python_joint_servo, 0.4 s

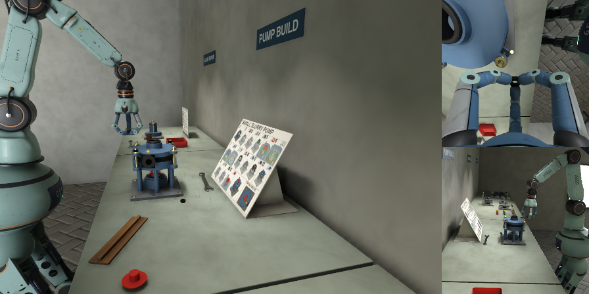R joints -9 4 125 0 46 -139, 354 55 1060, 0 1 -100, -85 53 0, 12, tips 0 -15 132, 12 7 132, -12 7 132. Torso joints 312. Base. Camera 412 -1109 1258, 27 94 -22, 96 -27 1
arm.servo_j([-0.150, 0.067, 2.188, -0.006, 0.797, -2.432])
arm.gripper.move(0.012)
arm.move_thumb(0.000, -0.015, 0.132)
arm.move_index(0.012, 0.007, 0.132)
arm.move_middle(-0.012, 0.007, 0.132)
torso.move(0.312)
base.move(0.000, 0.000, 0.000)

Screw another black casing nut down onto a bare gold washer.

arm.servo_j([-0.098, 0.122, 2.112, -0.002, 0.818, -2.863])
arm.gripper.move(0.000)
arm.move_thumb(0.000, -0.011, 0.130)
arm.move_index(0.006, 0.004, 0.128)
arm.move_middle(-0.006, 0.003, 0.128)
